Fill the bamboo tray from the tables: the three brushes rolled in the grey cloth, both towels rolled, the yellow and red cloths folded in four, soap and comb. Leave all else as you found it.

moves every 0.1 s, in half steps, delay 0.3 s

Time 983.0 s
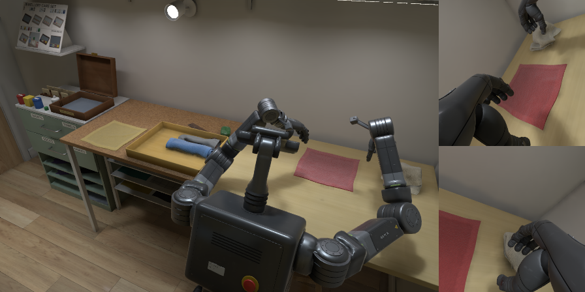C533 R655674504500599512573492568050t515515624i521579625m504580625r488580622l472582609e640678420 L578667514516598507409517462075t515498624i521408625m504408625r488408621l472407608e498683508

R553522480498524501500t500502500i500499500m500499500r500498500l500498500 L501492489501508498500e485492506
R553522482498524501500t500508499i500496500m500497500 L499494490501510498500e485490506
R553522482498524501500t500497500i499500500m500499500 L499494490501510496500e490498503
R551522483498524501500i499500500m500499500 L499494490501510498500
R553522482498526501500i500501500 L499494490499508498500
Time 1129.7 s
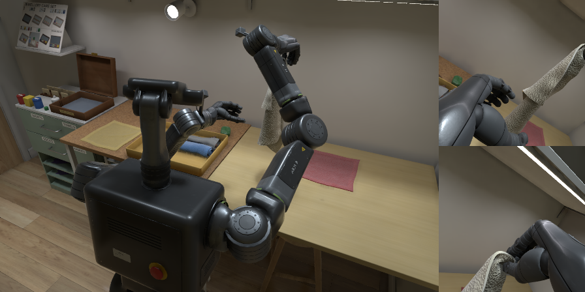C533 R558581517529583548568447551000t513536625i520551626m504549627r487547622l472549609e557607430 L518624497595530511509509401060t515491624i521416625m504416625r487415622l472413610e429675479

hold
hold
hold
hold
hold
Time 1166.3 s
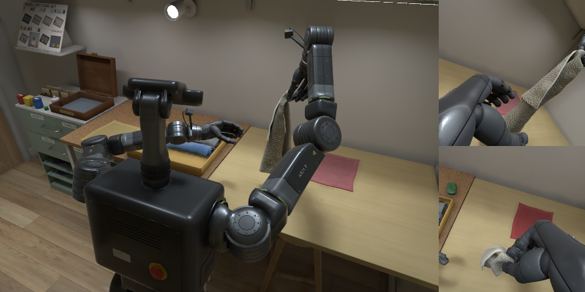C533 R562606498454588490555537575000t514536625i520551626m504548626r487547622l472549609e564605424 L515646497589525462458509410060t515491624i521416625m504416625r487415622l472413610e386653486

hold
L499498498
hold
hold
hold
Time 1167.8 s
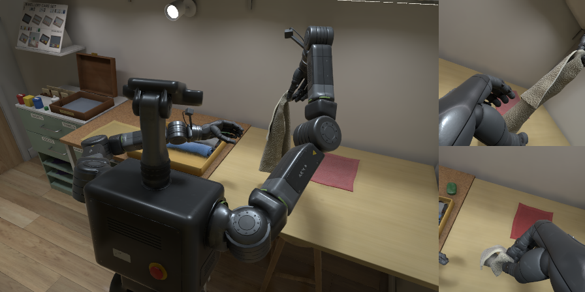C533 R562606498454588490555537575000t514536625i520551626m504548626r487547622l472549609e564605424 L515646497589525462458509410060t515491624i521416625m504416625r487415622l472413610e386653486

hold
hold
hold
hold
hold
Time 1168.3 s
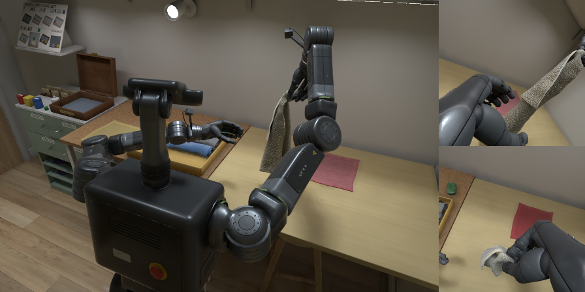C533 R562606498454588490555537575000t514536625i520551626m504548626r487547622l472549609e564605424 L515646497589525462458509410060t515491624i521416625m504416625r487415622l472413610e386653486

R494498502500502500500 L500498494500490500500t500494500i500505500m500505500r500505500l501504500
R488498503500506500500 L499496490500480500500t500488500i500511500m500511500r500510500l501510500
R485498506500506500500 L499496488500474500500t500487500i500512500m500512500r500512500l500511500
R485498504500506500500 L497494490500474500500t500493500i500508500m500507500r500508500l500506499
R485498504500506500500 L499496490500474500500t501496500i500502500m500501500r500506500l500505500
R483498505500508500500 L499496490500474500500t500501500i500502500m500502500r500502500l500501500e528532495
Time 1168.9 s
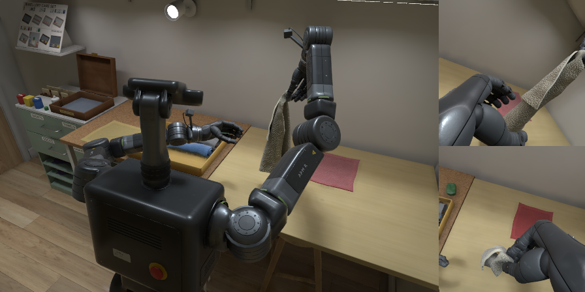C533 R561606499454588491557538573000t514536625i520551626m504548626r487547622l472549609e563605425 L516646497592525469466509406046t515484624i521423625m504423625r487422622l473420610e388661484

R483498506500508500500 L499496490500474500500t500497500i500503500m500504500r500503500l500503500
R485498506500506500500 L499496488500476500500t500498500i500502500m500502500
R487498505500506500500 L499496488500476500500t501490498i500505499m500503499
R485498504500506500500 L501496489500474500500t500501500i499500500m500501500l500501500
R485498504500508500500 L501496489500474500500t500495499i500503499m500502499
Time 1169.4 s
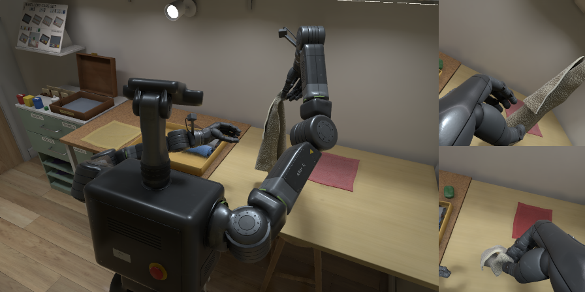C533 R557606501453588493560538570000t514536625i520551626m504548626r487547622l472549609e562605426 L515646496596525488485509401035t515479624i521429625m504429625r487429622l473426609e394667483

R485498504500508500500 L501496489500474500500t499503501i500498500m500499500
R485498506500508500500 L504496491500476500500t500496500i500502500m500501500
R485498506502506499500 L507496494500478500500t500502501i500499501m500499501e547510498
R485496506502506499500e494494502 L508498498502478499500e547506498
R485498506500506500500e496490499 L508498498502476499500e551506497
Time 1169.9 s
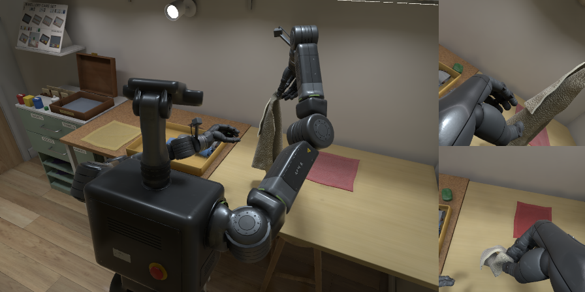C533 R554606503453588496565538566000t514536625i520551626m504548626r487547622l472549609e560605428 L515645494596525511509509401028t515474624i521432625m504431625r487430622l473428609e407675481

R483496506500506500500e492486500 L509498496500476500500
R483498505501506502500e493492504 L510496497500478500500
R483498505500508500500e492492502 L510498497500478500500
R485500506500508500500e492492502 L510500497500478500500
R485494506500506500500e488488503 L512496497500476500500
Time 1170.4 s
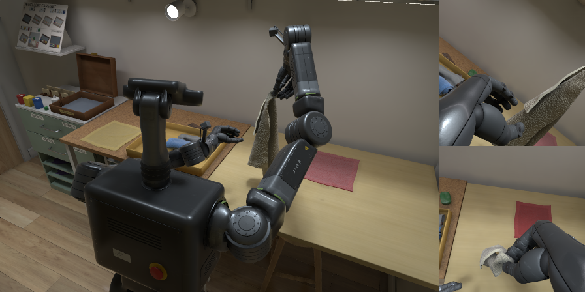C533 R551606505453588498568537563000t514536625i520551626m504548626r487547622l472549609e559603428 L517645495593525528526509404029t515475624i521431626m504430626r487430622l473428609e416676480

R485496504500506500500e489492505 L510498497500476500500
R483498505500506500500e489492505 L510498497500478500500
R485498506502506499500e494492500 L508498498500480500500
L504498499500486500500
R496496501500502500500 L501496498
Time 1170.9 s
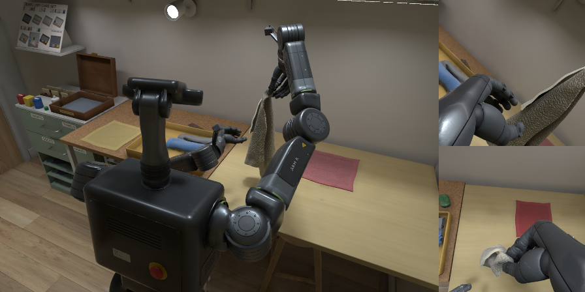C533 R547606507453588501572538558000t514536625i520551626m504548626r487547622l472549609e556601429 L520645495585525547546509412029t515475625i521431626m504430626r487430622l473428609e432676478

hold
hold
L498498499
hold
hold
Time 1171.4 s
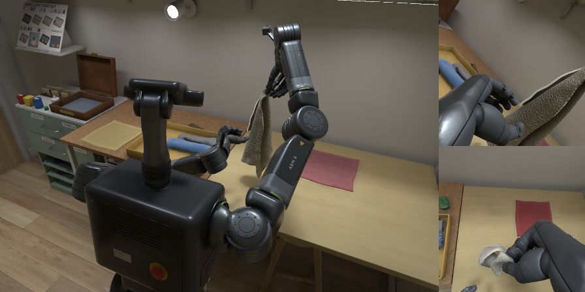C533 R545606508453588502573538557000t514536625i520551626m504548626r487547622l472549609e556600429 L521645495580525554553509416029t515475625i521431626m504430626r487430622l473428609e436676477

R496498499 L498498501
hold
hold
hold
L498498499
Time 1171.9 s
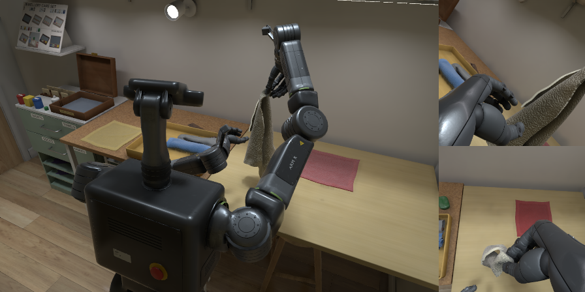C533 R545606508453588502573538557000t514536625i520551626m504548626r487547622l472549609e555600429 L521645495581525554553509416029t515475625i521431626m504430626r487430622l473428609e436676477

hold
hold
hold
hold
hold
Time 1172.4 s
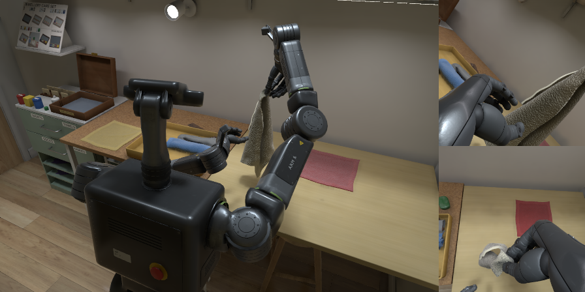C533 R545606508453588502573538557000t514536625i520551626m504548626r487547622l472549609e555600429 L520645496581525554553509416029t515475625i521431626m504430626r487430622l473428609e435676477

hold
hold
hold
hold
hold
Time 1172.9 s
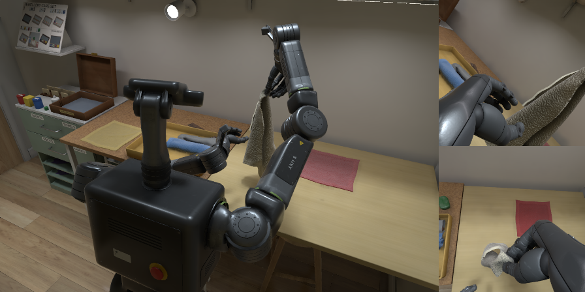C533 R545606508453588502573538557000t514536625i520551626m504548626r487547622l472549609e555600429 L520645496581525554553509416029t515475625i521431626m504430626r487430622l473428609e435676477

hold
hold
hold
hold
hold
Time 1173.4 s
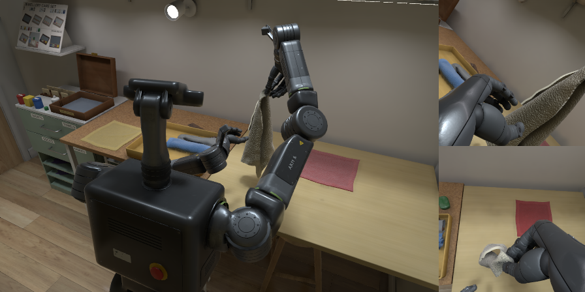C533 R545606508453588502573538557000t514536625i520551626m504548626r487547622l472549609e555600429 L520645496581525554553509416029t515475625i521431626m504430626r487430622l473428609e435676477

hold
hold
hold
hold
hold
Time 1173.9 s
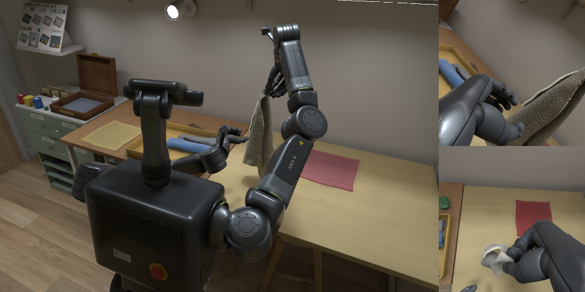C533 R545606508453588502573538557000t514536625i520551626m504548626r487547622l472549609e555600429 L520645496581525554553509416029t515475625i521431626m504430626r487430622l473428609e435676477

hold
hold
hold
hold
hold
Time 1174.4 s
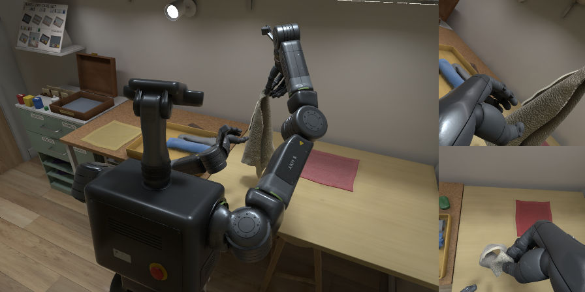C533 R545606508453588502573538557000t514536625i520551626m504548626r487547622l472549609e555600429 L520645496581525554553509416029t515475625i521431626m504430626r487430622l473428609e435676477

hold
hold
hold
hold
hold
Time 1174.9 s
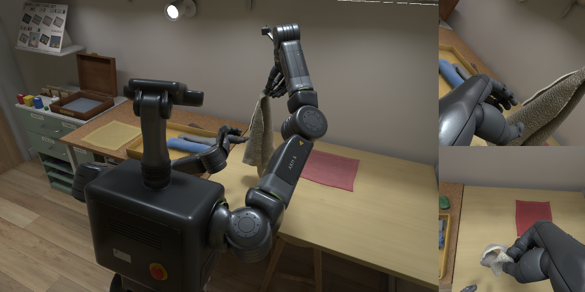C533 R545606508453588502573538557000t514536625i520551626m504548626r487547622l472549609e555600429 L520645496581525554553509416029t515475625i521431626m504430626r487430622l473428609e435676477

hold
hold
hold
hold
hold
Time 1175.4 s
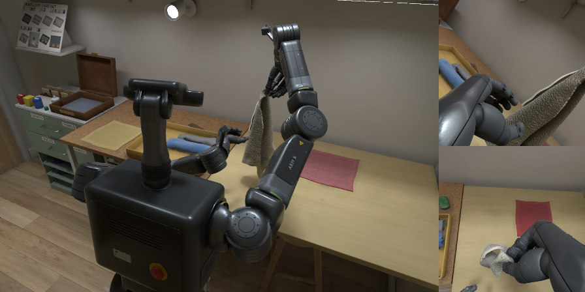C533 R545606508453588502573538557000t514536625i520551626m504548626r487547622l472549609e555600429 L520645496581525554553509416029t515475625i521431626m504430626r487430622l473428609e435676477

hold
hold
hold
hold
hold
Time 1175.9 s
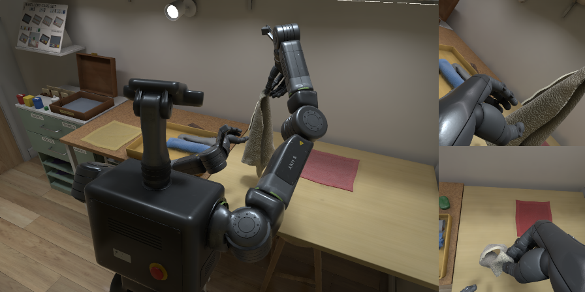C533 R545606508453588502573538557000t514536625i520551626m504548626r487547622l472549609e555600429 L520645496581525554553509416029t515475625i521431626m504430626r487430622l473428609e435676477

hold
hold
hold
hold
hold
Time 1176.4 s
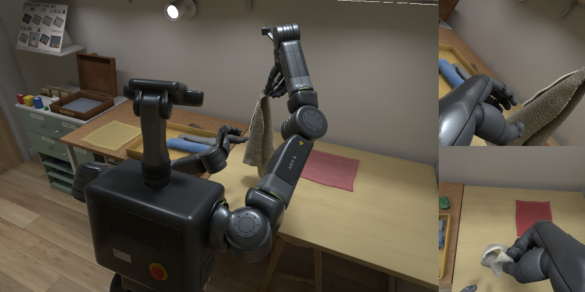C533 R545606508453588502573538557000t514536625i520551626m504548626r487547622l472549609e555600429 L520645496581525554553509416029t515475625i521431626m504430626r487430622l473428609e435676477

hold
hold
hold
hold
hold
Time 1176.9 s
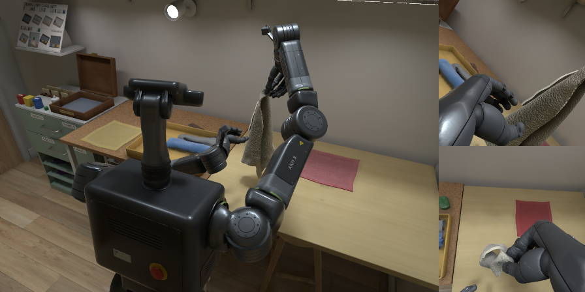C533 R545606508453588502573538557000t514536625i520551626m504548626r487547622l472549609e555600429 L520645496581525554553509416029t515475625i521431626m504430626r487430622l473428609e435676477

hold
hold
hold
hold
hold
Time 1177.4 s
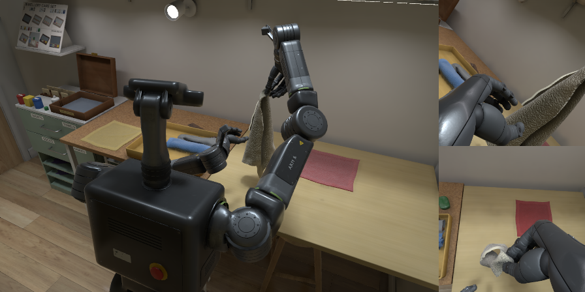C533 R545606508453588502573538557000t514536625i520551626m504548626r487547622l472549609e555600429 L520645496581525554553509416029t515475625i521431626m504430626r487430622l473428609e435676477

hold
hold
hold
hold
hold
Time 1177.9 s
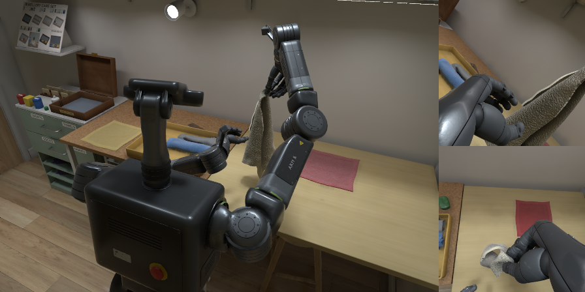C533 R545606508453588502573538557000t514536625i520551626m504548626r487547622l472549609e555600429 L520645496581525554553509416029t515475625i521431626m504430626r487430622l473428609e435676477

hold
hold
hold
hold
hold
